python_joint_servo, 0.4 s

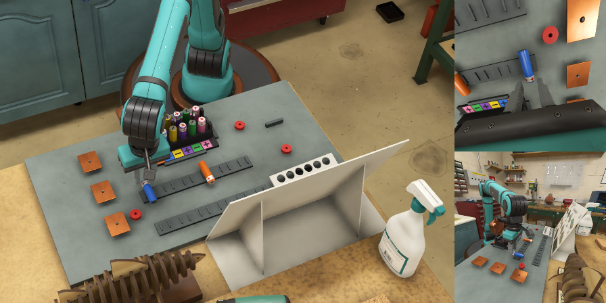R joints 26 17 83 -3 84 144, 732 -334 59, -9 -2 -100, 18 -98 0, 29. Base. Camera 1774 -478 1411, -61 20 -77, 26 96 5
arm.servo_j([0.447, 0.291, 1.454, -0.051, 1.464, 2.521])
arm.gripper.move(0.029)
base.move(0.000, 0.000, 0.000)

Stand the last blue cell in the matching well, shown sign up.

arm.servo_j([0.447, 0.295, 1.480, -0.050, 1.438, 2.528])
arm.gripper.move(0.023)
